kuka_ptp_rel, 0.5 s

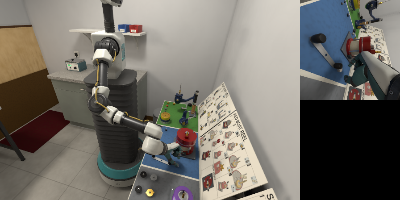R joints 2 50 72 95 -48 -116, 455 -512 49, 58 -22 -79, 36 93 0, 18, tips 15 23 124, 16 70 126, 6 44 74, -10 40 66, -21 39 59. Torso joints 425. Base. Camera 334 -1015 712, -6 86 -51, 100 8 2

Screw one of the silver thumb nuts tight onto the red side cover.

PTP_REL {A1 2.44, A2 -2.29, A3 -4.28, A4 -0.39, A5 -1.39, A6 -3.63}
